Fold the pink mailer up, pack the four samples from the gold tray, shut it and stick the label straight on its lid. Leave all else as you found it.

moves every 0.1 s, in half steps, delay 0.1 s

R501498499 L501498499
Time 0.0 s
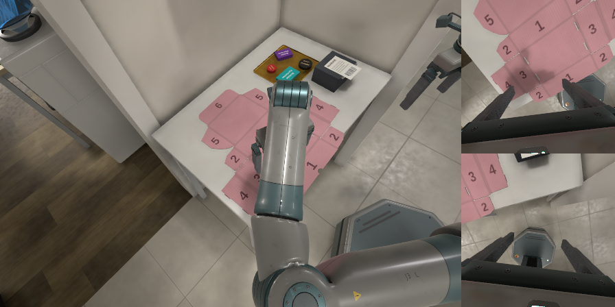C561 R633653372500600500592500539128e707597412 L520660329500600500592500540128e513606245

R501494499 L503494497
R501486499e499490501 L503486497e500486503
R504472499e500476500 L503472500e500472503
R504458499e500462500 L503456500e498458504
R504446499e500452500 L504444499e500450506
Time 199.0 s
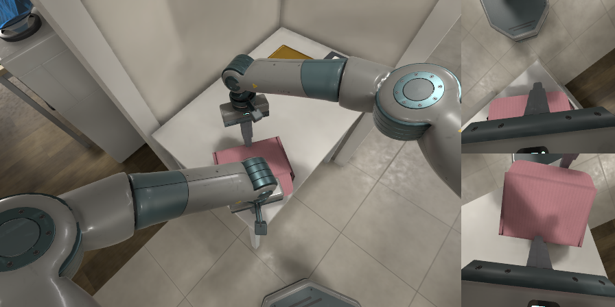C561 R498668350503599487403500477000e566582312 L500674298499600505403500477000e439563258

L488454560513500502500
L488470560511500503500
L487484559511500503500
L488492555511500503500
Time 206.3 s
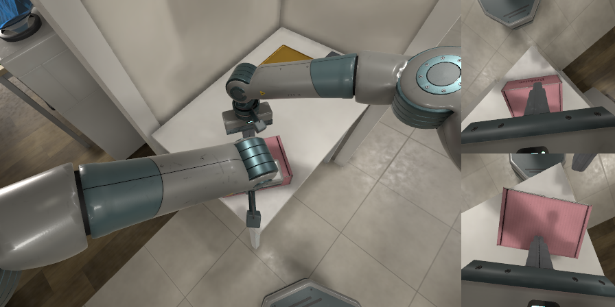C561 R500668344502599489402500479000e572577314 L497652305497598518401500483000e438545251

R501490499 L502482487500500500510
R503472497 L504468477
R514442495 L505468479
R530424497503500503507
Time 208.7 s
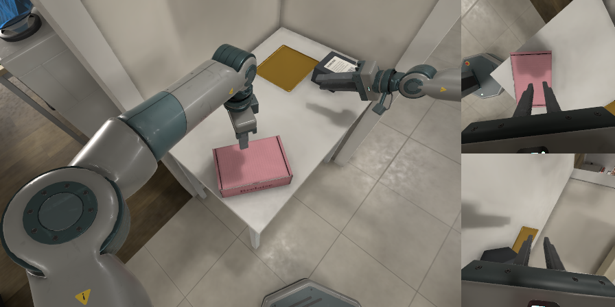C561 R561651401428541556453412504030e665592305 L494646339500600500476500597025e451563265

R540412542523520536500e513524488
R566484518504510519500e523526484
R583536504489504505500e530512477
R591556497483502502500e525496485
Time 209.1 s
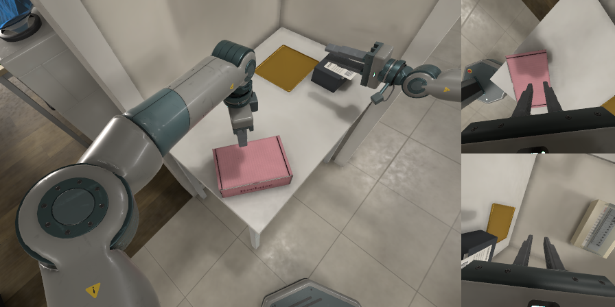C561 R567634410430514570475403494030e668595303 L494645341500600500483500599028e453564266

R596558497480502499500
R602564497477502499500
R608566498477502499500 L497496497
R612570499476504498500e501480501
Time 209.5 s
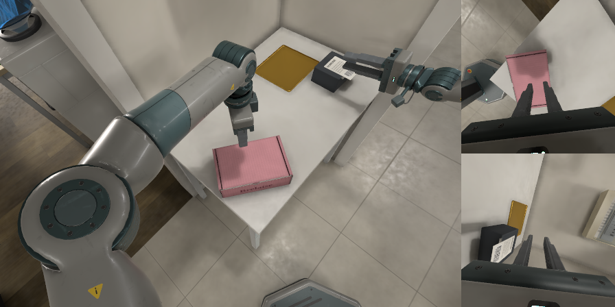C561 R584645411430521569476403506030e673592300 L494646341500600500483500599028e453565266

R609568499476506498500e506494495
R593558500479506498500
R572544498484504498500
R540522498492502500500
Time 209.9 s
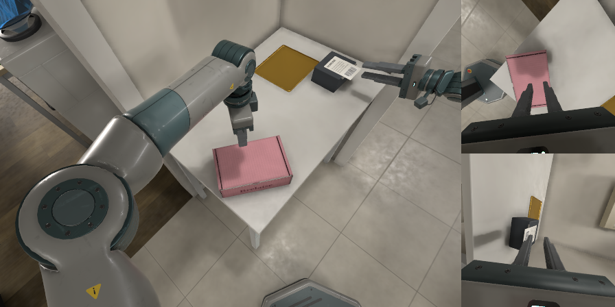C561 R604657411432531567476405520030e675589298 L494645341500600500483500599028e453564266

R516508496e496510504
hold
R500498497
hold
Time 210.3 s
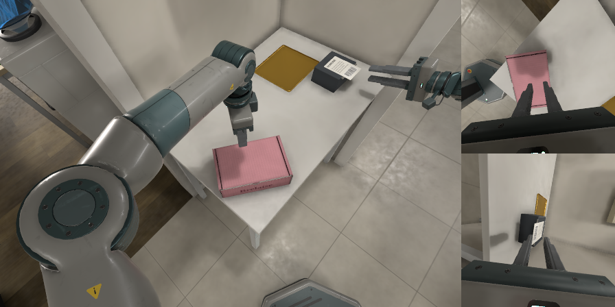C561 R609661411433534566476406524030e675589298 L494646341500600500483500599028e453565266

hold
hold
R496496496
R495496494 L497498494
hold
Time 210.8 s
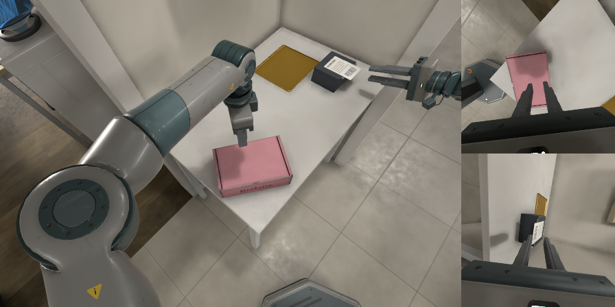C561 R609661411433534566476406524030e675589298 L494645341500600500483500599028e453565266

hold
R497496497
L499498499
hold
R496502501
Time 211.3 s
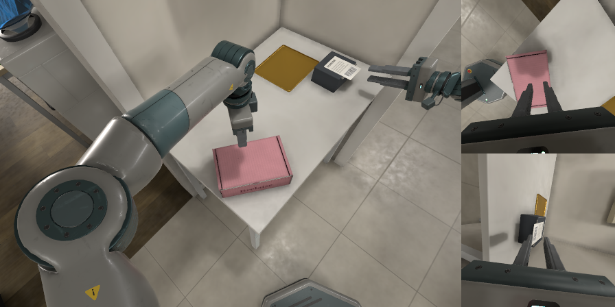C561 R608660411433534566476406524030e675589298 L494645340500600500483500599028e452564266

R488518514
R478532529
R465532541
R458522543500502500496
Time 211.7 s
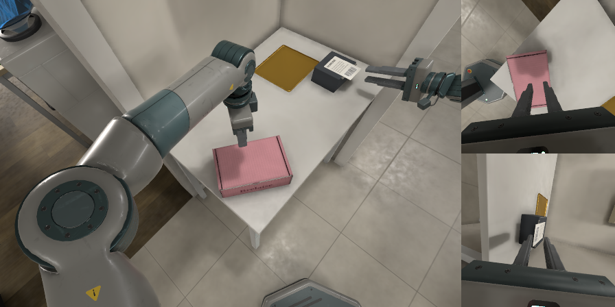C561 R607663413433534566476406524030e672592301 L494645340500600500483500599028e452565266

R461508534
R472498523501502499474
R486490511
R494488503
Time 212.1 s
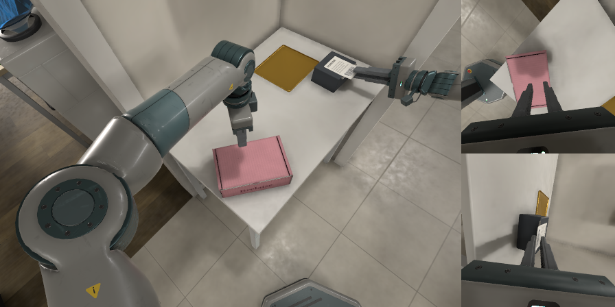C561 R600667420433534566476406524001e662595306 L494645341500600500483500599028e452564266

hold
hold
R497496500
hold
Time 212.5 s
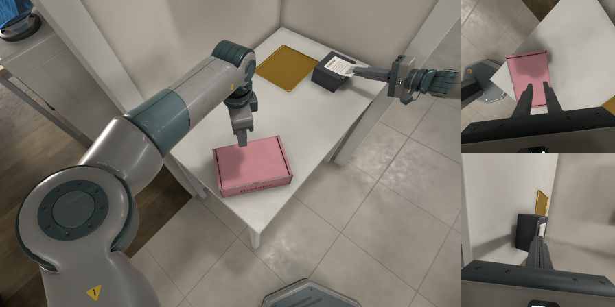C561 R600666421433534566476406524000e662594307 L494645341500600500483500599028e453565266

hold
hold
R500496497500500500500
R500496497
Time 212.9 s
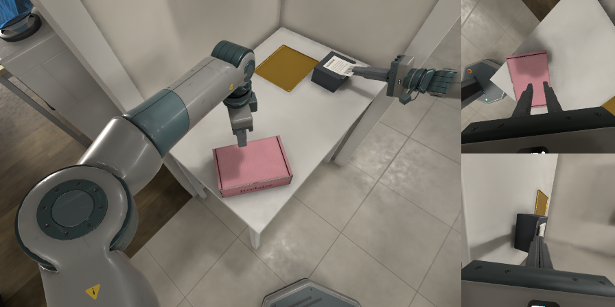C561 R599666421434534566476406524000e662595307 L494645341500600500483500599028e452564266

R499488496
R497478494
R497460494
R496442496
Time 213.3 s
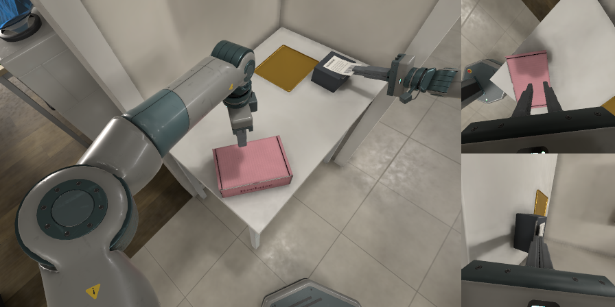C561 R599664421434534567476406524000e662594307 L494645341500600500483500599028e452564266

R492414500511500512500
R490390501526500528500
R476402487532502531500
R460438466523506522500
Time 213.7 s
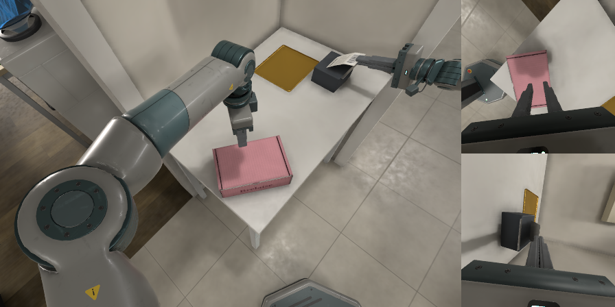C561 R598651421432526568482403518000e667590304 L494645340500600500483500599028e452564266

R439470447514510512500
R434484441510512507500
R438488443507510504500
R442490447506508503500
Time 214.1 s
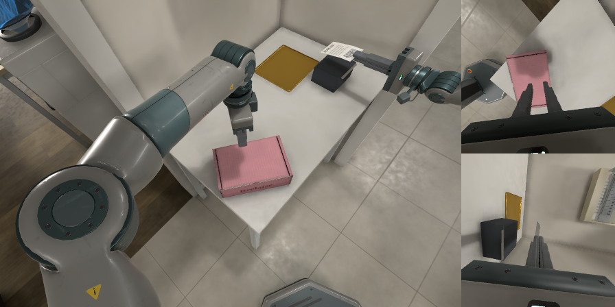C561 R589643414434511574493401508000e674600298 L494645341500600500483500599028e452565266

R442490450506508503500
R432488443507510504500e487500510
R420488432507514504500e475490520
R409486421507516504500e464494529
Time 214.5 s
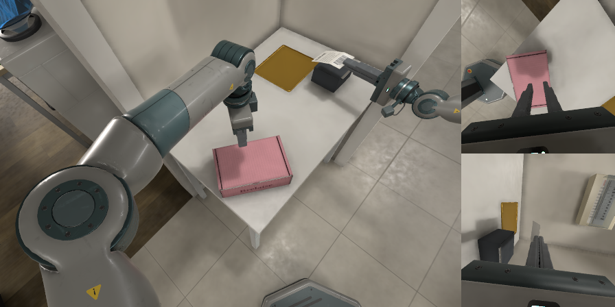C561 R579642405438506578496400505000e676604296 L494645341500600500483500599028e453564266

R402490414506518503500e451504535
R398492409503518503500e441512539
R393496401497516500500e426514544
R390500395492514497500e422512546
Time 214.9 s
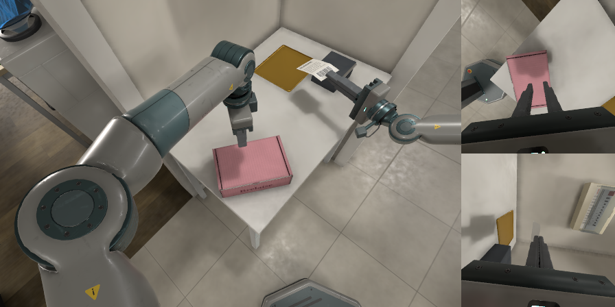C561 R562640391446502584499400502000e669604301 L494645340500600500483500599028e453564266

R393506389483510494500e414510545
R396514386479510492500e404510547
R397516385476510492500e390512546
R397518385478512491500e367518545
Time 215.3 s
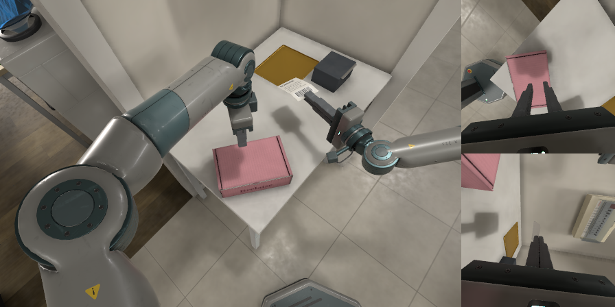C561 R542641372453511588496401510000e654605309 L494645341500600500483500599028e453564266

R400516388478516491500e349524541
R401516389480520491500e332534532
R404516392485522492500e320540519
R407516392487524493500e313546503
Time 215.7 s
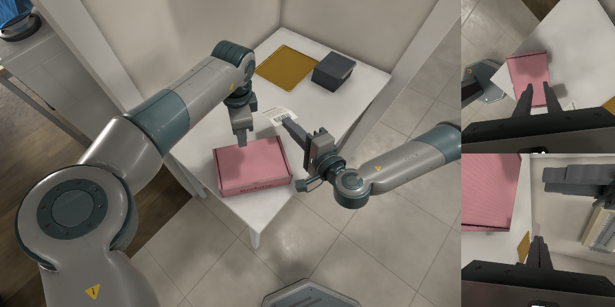C561 R524645352462525589493403525000e628610317 L494645341500600500483500599028e453564266

R408516394490526493500e308550486
R418512407492524494500e328542475
R443508433496516496500e380522478
R460504455499508499500e411466493
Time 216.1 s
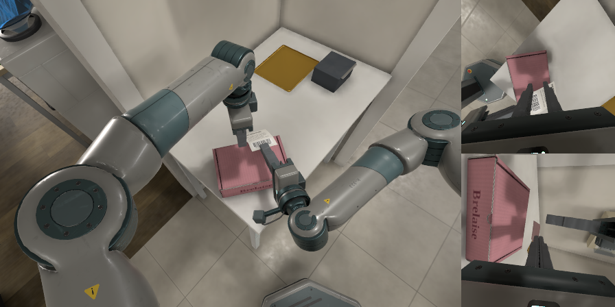C561 R508648333477533591493406533000e595618315 L494645340500600500483500599028e453564266

R475504471500504500500e413388507
R486500483500506500500e412362506
R492498486499508499500e432400498
R495500489499506499500e462454495
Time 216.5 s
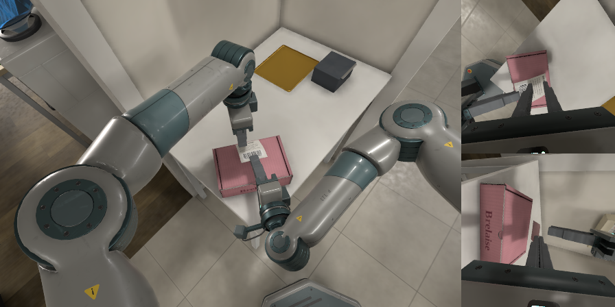C561 R502649327481533592494406533000e578604315 L494645340500600500483500599028e453564266

R497500491
hold
hold
R500498497
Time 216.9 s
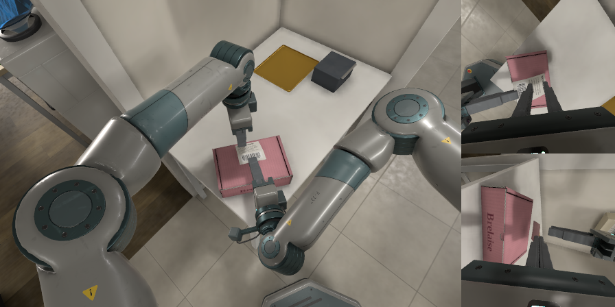C561 R501649325484534593494406533000e573598314 L494645340500600500483500599028e453564266

hold
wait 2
R503500500
hold
hold
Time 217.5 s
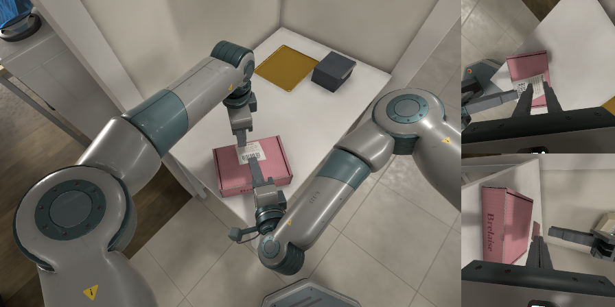C561 R501649325484534593494406533000e573598314 L494645340500600500483500599028e453564266

hold
R501518499
R503536500 L503500497
R504552493 L506514497
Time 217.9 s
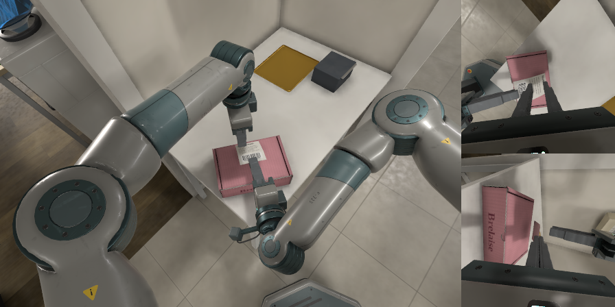C561 R501651326484534593494406533000e573599314 L494645340500600500483500599028e453564266

R503552486 L513530496
R503546483 L519552493
R503536486e493524493 L524562494
R505524490 L523562492501500501500
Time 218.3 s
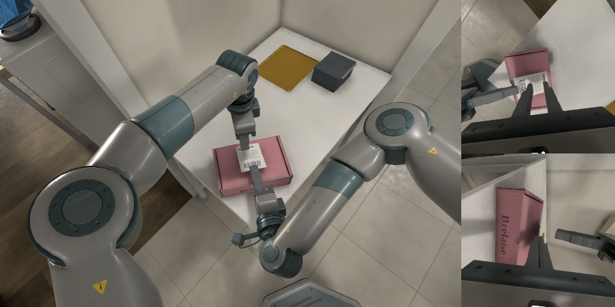C561 R501661324484534593494406533000e572606313 L496652340500600500483500599028e453567267

R503514494 L520550495
L513528496
hold
hold
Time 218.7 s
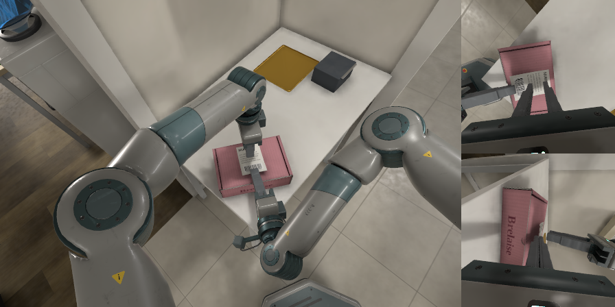C561 R502663323484534593494406533000e571608312 L499660339500600500483499599028e455572269

L500498497
hold
L500502497
L500518500
L501536501
L501544501
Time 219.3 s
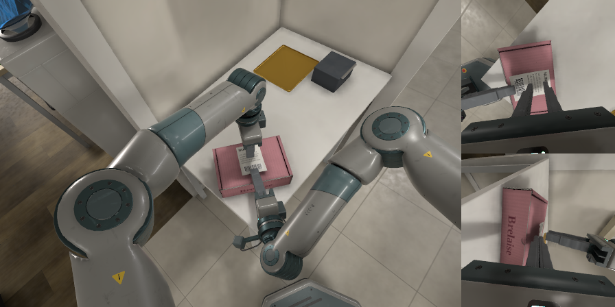C561 R502663323484534593494406533000e571608312 L499661339500600501483499599028e455573269

L501540499
R501496499 L499524499
R499490499500500500512
R500488497
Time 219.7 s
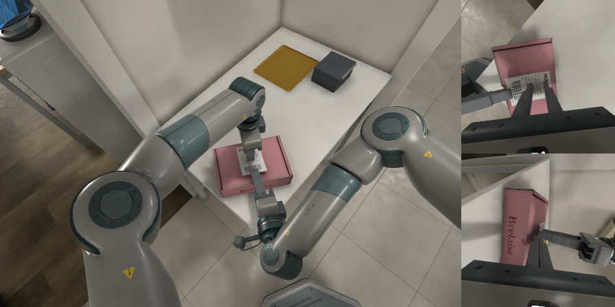C561 R502664323484535592494406534000e572608312 L499667340500600500483500599029e456577269

R502488490e489490497 L500510500
R504490475e463456493
R505486459e434420485
R507480455e424406478
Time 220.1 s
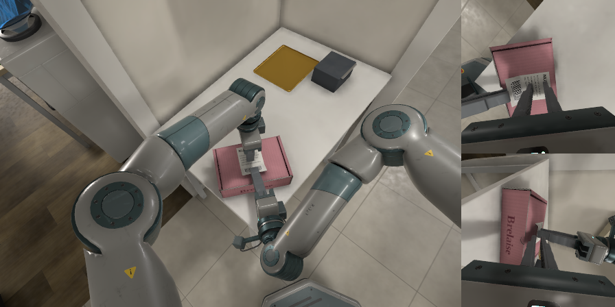C561 R502662322483535592494406534012e570605312 L499668340500600500483499599027e456577270

R510474458e427406472 L501500499
R510466466500502500500e446416477 L501482499
R508462473 L502464493
R505470482 L508458462
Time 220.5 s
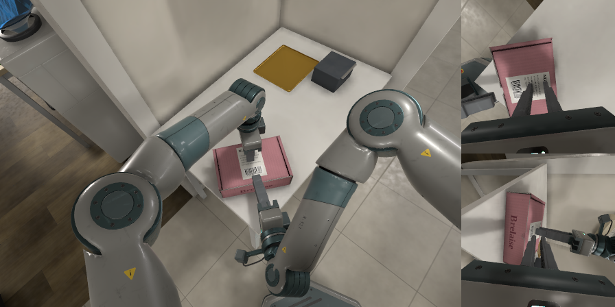C561 R503658314483534593494406533012e557588308 L499668340500600501483499599028e456577269

R505484490 L513470432
Re492486494 L510498438
L505522465
L503536489
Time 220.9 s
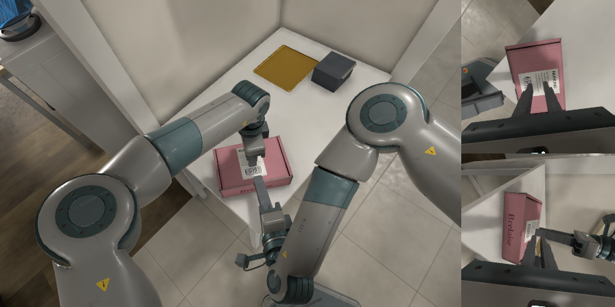C561 R504655312484534593494406534012e555584307 L500663332499600501483499599028e450571266

L501536499
L503522500
hold
hold
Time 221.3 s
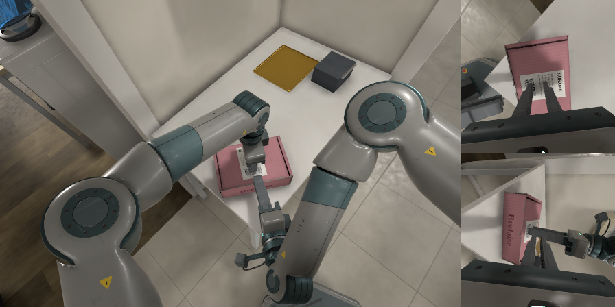C561 R504655313484534593494406534012e554583306 L500669331500600501483499599028e450575267

hold
hold
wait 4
R503492500497500500504 L502480496e501490499
R503484500494500500510 L496454496499500499512e499472496
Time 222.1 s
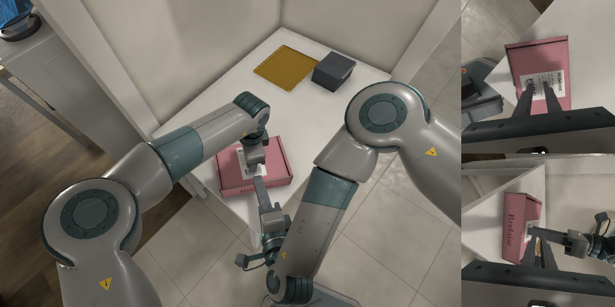C561 R504655312484534593494406534012e554583306 L500669331500600501483499599028e450575267

R500474500490500498500e511458503 L469426491
R499466499490500498507e507436499 L438414484500500500515
R499464499489500497500e511432500 L409420476
R499464499487500498507e520442503 L395430473500500500516
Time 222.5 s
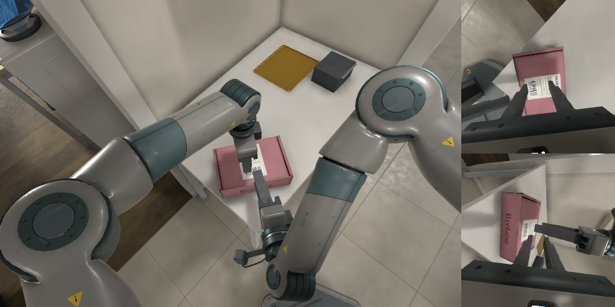C561 R504650313484539591493408539029e556577307 L493657329500600501483499599055e446567263

R500464500486500497500e520438501 L390438474
R501466501487500498504e520430498 L393442474499500501509
R503470500489500497500e514442495 L409448479
R503476500490500498500e518462499 L428460479
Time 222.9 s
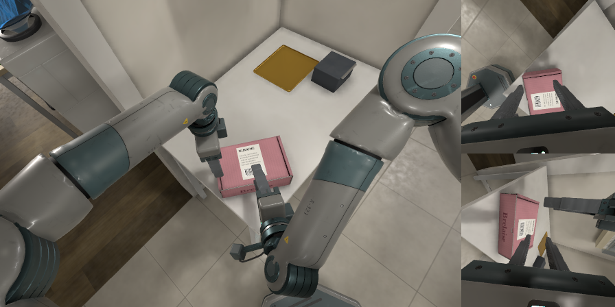C561 R503644313485547587492412546040e558565306 L474646325500600501483499599080e433561253

L459474489
R503492500 L483490494
hold
hold
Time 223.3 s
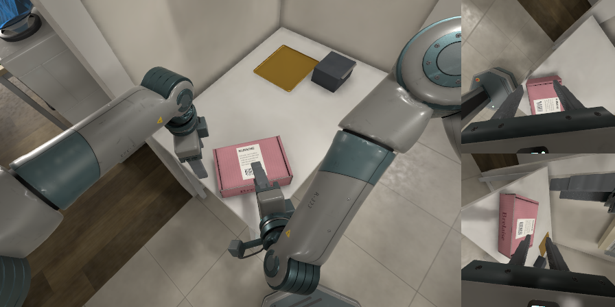C561 R503642313485550585491413549040e561559306 L466642323500600501483499599080e427559248

hold
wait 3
L506498500
hold
hold
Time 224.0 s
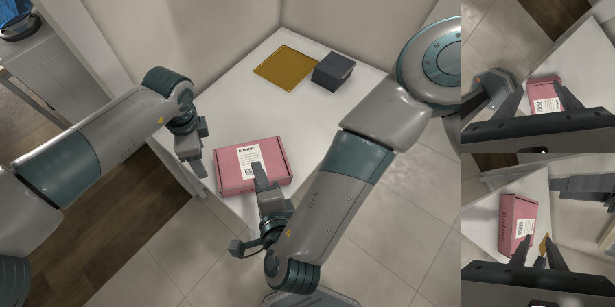C561 R503642313485550585491413549040e560559306 L466642323500600501483499599080e428559248

hold
R502528520500500500460
R500556541
R498582554
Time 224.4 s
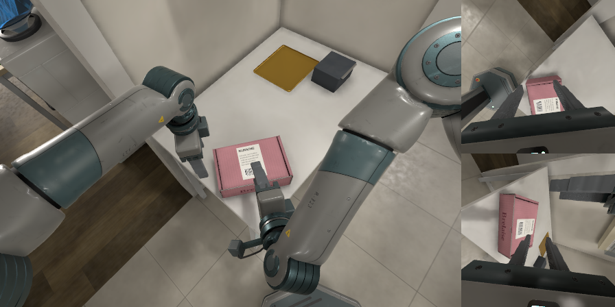C561 R503642313485550585491413549040e561560306 L466642323500600501483499599080e428559248

R496588551e502564514 L503498500
R495582538e498560510
R496568525e497552506
R500550511e498542504
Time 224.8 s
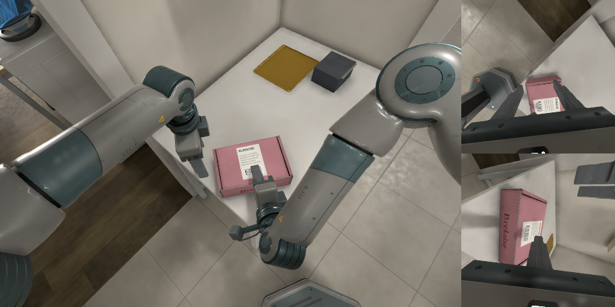C561 R502658323485550585491413549000e561571309 L466642323500600501483499599080e428558248

R501536504e496528501
R503522500
R501512499
hold
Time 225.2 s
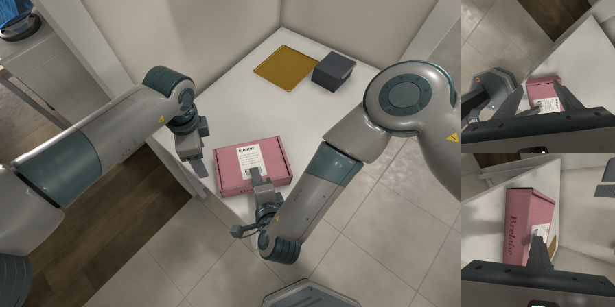C561 R502666325485550585491413549000e560577309 L466642323500600501483499599080e428558248

hold
R501504499
R501506499
hold
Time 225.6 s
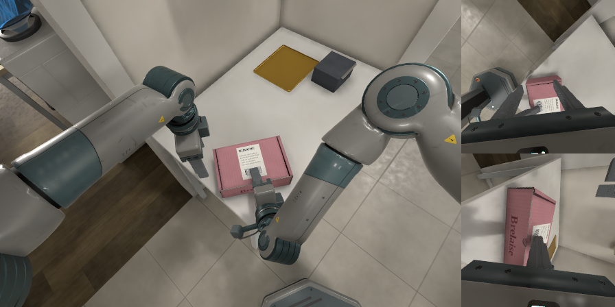C561 R502667325485550586491413549000e560577309 L467642323500600501483499599080e428558248

hold
R503486497
R503464494499500501520
R505430482
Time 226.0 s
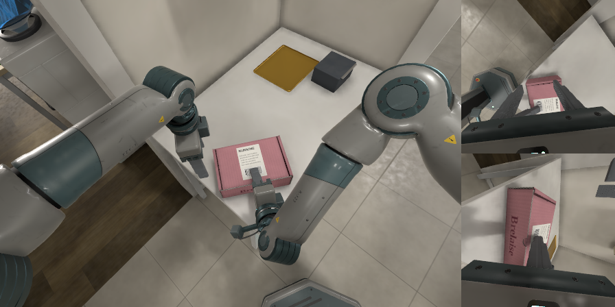C561 R502666325485550585491413549000e560578309 L466642323500600501483499599080e428558248

R508406468500500500535e509432495
R510392455e506422489
R510396449500500500512e503426486
R508418456
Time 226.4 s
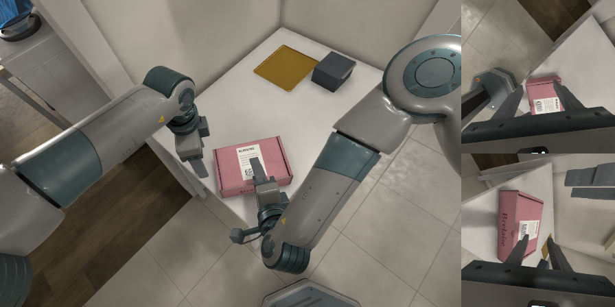C561 R503650319485550585491413549060e562567308 L466642323500600501483499599080e428558248

R508444468
R506472480
hold
hold
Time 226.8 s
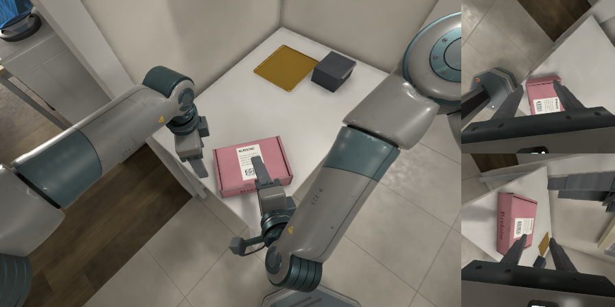C561 R504641314485550585491413549061e562559307 L466642323500600501483499599080e428558248

hold
hold
hold
hold
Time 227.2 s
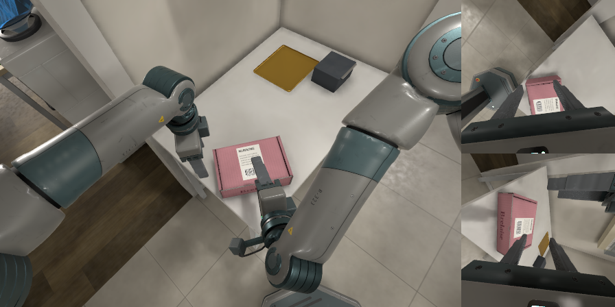C561 R504641314485550585491413549061e562558306 L466642323500600501483499599080e428558248

hold
hold
hold
hold
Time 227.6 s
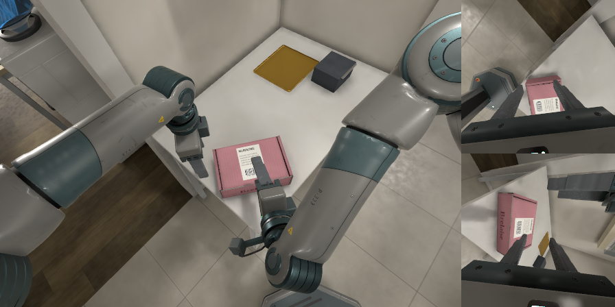C561 R504641314485550585491413549061e562559306 L466642323500600501483499599080e428558248

done
